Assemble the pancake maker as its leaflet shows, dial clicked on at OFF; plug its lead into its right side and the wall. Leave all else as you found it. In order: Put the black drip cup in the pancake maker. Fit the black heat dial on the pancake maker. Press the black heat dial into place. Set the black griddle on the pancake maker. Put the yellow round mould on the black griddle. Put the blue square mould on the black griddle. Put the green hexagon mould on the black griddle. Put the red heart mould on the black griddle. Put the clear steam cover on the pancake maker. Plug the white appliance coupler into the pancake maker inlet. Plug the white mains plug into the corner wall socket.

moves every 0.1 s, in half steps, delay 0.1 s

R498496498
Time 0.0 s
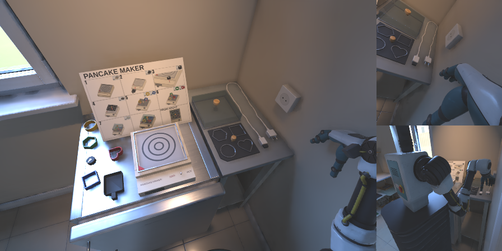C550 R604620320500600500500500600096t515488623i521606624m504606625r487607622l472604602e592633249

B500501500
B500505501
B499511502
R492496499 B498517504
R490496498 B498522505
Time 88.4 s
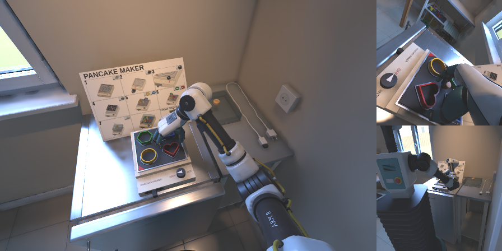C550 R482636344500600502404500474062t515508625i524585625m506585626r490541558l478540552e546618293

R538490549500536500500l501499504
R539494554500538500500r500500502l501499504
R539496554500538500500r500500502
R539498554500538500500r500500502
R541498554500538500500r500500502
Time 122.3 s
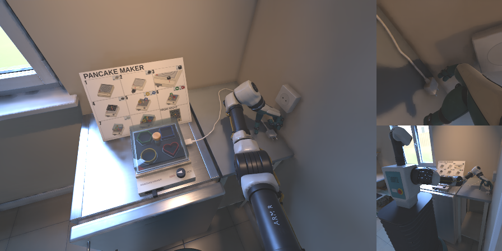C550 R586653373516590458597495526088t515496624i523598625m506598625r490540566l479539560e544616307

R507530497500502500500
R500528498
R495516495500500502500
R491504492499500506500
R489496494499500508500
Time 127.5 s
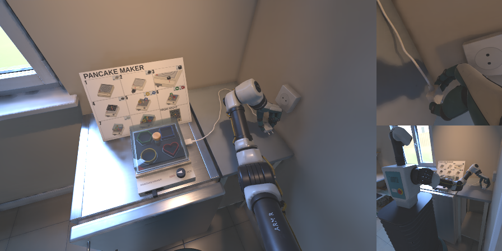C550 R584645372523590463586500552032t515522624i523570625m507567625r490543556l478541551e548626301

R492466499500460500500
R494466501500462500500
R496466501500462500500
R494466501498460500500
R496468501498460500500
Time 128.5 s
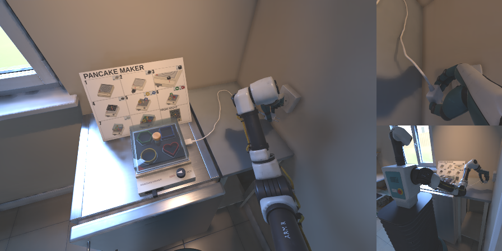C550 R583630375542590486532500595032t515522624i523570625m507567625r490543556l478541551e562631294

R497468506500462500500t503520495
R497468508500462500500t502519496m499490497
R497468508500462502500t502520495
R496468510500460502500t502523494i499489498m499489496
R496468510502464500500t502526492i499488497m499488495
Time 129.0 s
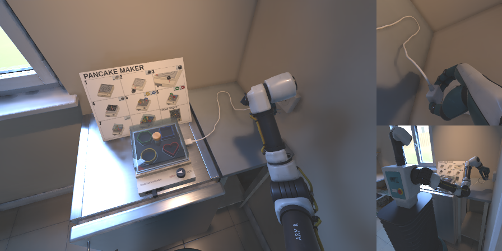C550 R582623377544590501498501600032t516522624i523570625m506567625r490543556l478541551e572627292

R495470507502468500500t502527492i499487497m499487495
R495478505500476500500t502523494i499489498m500489496
R497482504500482500500t501519495i500491498m500491497
hold
R498492498502496500500
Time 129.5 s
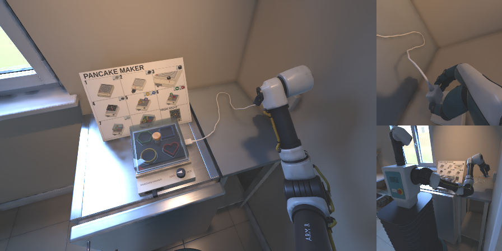C550 R581618380543590512472501596032t515522624i524570626m506567625r490543556l478541551e579622291

hold
hold
hold
R502494498500490500500
R504494499500480500500
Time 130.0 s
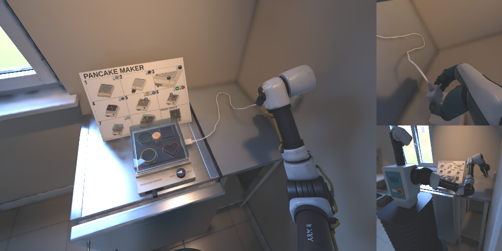C550 R581617380542590513470500596032t515522624i524570625m506567625r490543556l478541551e580622290

R508492499500476500500t502520495m499490496
R506492499500476500500t502519495
R502492498502484500500
Rm500491497
hold
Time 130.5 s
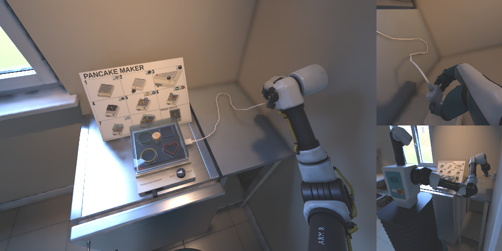C550 R583617381539589521454500589032t515522624i524570625m506567625r490543556l478541551e589617286

R498496498500500500500
hold
R500496498
R504498499498498500500
R508498499
R510496502
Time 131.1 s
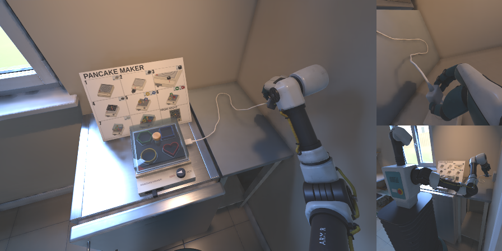C550 R583617381539590521453500588032t515522624i524570625m506567625r490543556l478541551e589617286

R512494502
R512494502
R512496500
R512496500
R508496499
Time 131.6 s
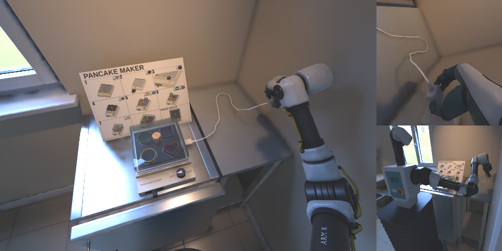C550 R586617382539590520453501588032t515522624i524570625m506567625r490543556l478541551e589616286

hold
Rt502522494i498490497m500490496
Rt502519496i498491498m500491497
hold
R503496496t502524494i499489498m499489496
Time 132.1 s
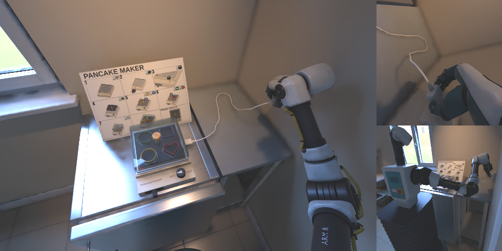C550 R587617383539590520453501588032t516522624i524570625m507567625r490543556l478541551e590615286

R509496497500498500500t503536487i498482495m499482493l500500501
R516496499500496500500t505545479i497476492m499477489
R520496500500496500500t504545479
R525498498500496500500t503545479i497475492m497476489
R525500498500496500500m495475488l500500499
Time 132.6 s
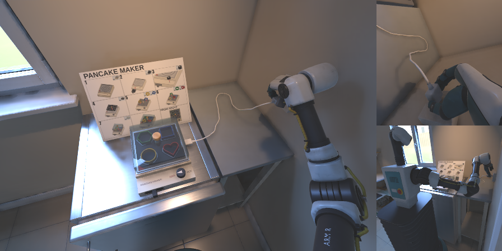C550 R589617383538590521451501587030t519524624i523570625m510567625r490543556l478541552e592614285

R525500498500496498500i498475491
R527500499t501543480i498473491
R531500499500498498500
R529502497t500543479i497473491m507478490
R525502498500502498500
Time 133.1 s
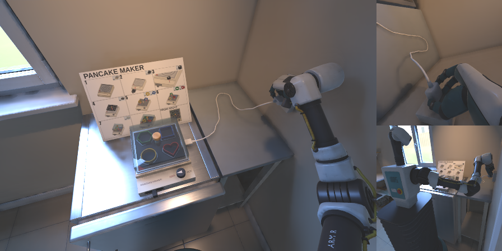C550 R591616383537590523447500585028t522526624i524572626m499566624r490543556l478541551e595611284

R510502500500506498500
R494502499500510498500
R486502498500510500500
R485502495
R487502496498502500500
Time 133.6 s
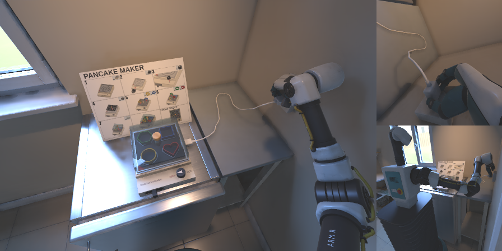C550 R592616384539589522451500587029t524527623i524572626m508568625r490543556l478541551e593612285

hold
Rt499543479i497475491
hold
hold
R493500495
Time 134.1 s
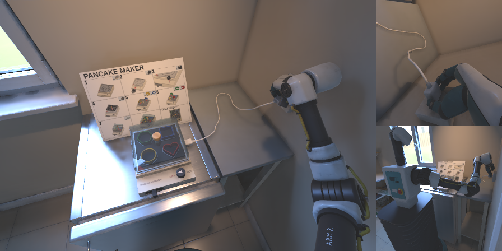C550 R592616383540589521452501588029t523526624i524571626m508568625r490543556l478541551e592613286

R495502495t501543479i497476492
R501502496500496502500
R507502497
R513502496500494502500
R517502497
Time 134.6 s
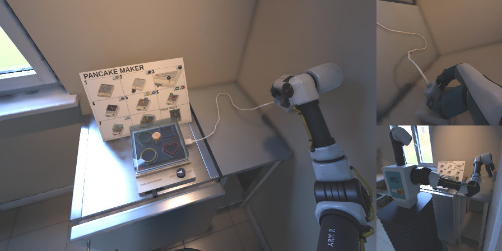C550 R592616384538589523449500586029t524526624i525571626m508568625r490543556l478541551e594612284

R523504498498496500500t500544478
R527506499
hold
R525506498500500500500t495541480i496473491
R523508496
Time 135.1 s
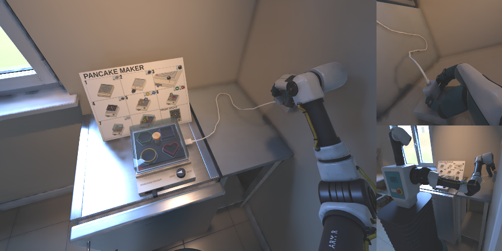C550 R593616384537590523447500585028t528527623i525572626m509568625r490543556l478541551e595610284

R523510496
hold
R523512498
R523510498
R520506500498504498500
R510504500498506498500
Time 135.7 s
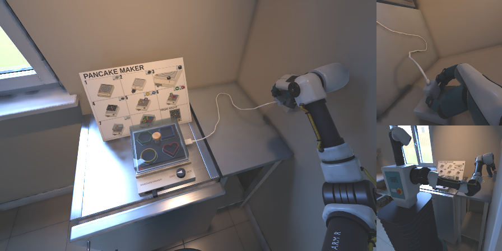C550 R593616384536590524446499584028t527528623i527573626m509569625r490543556l478541551e597609282

R498504500498510498500
R492504499498510498500
R490502498
R492502497
R494502497500502500500
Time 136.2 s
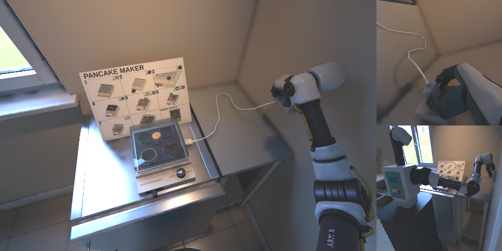C550 R592616384538590522451500587029t525526623i526571626m509568625r490543556l478541551e593612285

Rt498543479i495475491
hold
R494502497498500500500
hold
hold
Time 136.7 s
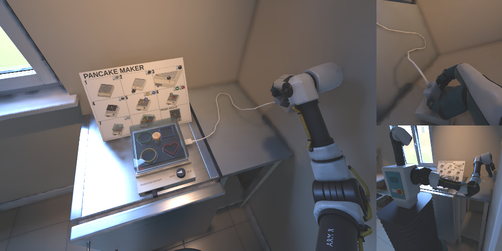C550 R592616384539589521452500588029t523526624i524570625m508568625r490543556l478541551e592613286

Rt501543479i497476492
hold
R491502494
R493502495500498502500
R501502496500496502500
R507502495500494502500
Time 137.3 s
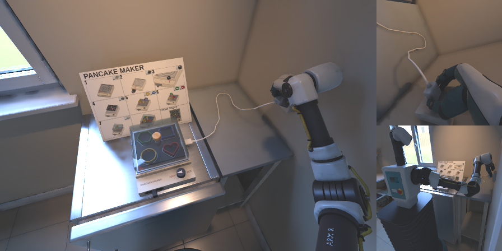C550 R592616384539589522451500587029t523526624i524570626m508568625r490543556l478541551e592613285

R513502496498494500500
R519504497498496500500t500544478
R523504498
R525506498500498500500
hold
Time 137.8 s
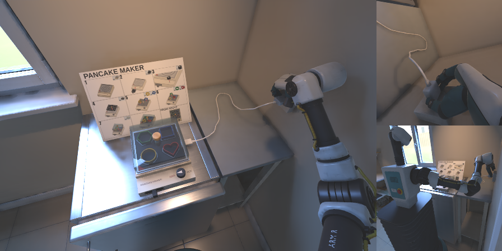C550 R593616384537590524447500585028t527527623i525572626m509568625r490543556l478541551e595610284

R522504500t495542480i496474491
R520502500
R518502499
hold
R519502495
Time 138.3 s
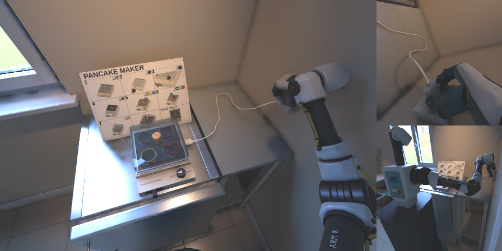C550 R594616384537590524446500584028t527527623i525572626m509568625r490543556l478541551e595610284

R519506495
R511506496500504498500
R498504498498508498500
R490504498498510498500
R486502498498508500500
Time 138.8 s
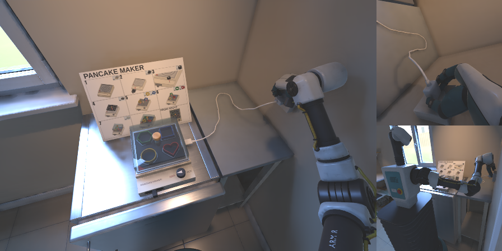C550 R593616384538590523449500586028t526527623i525572626m509569625r490543556l478541551e595611284

R487502496500504500500
R491502494500502500500
R491502494
hold
Rt500543479i497475492
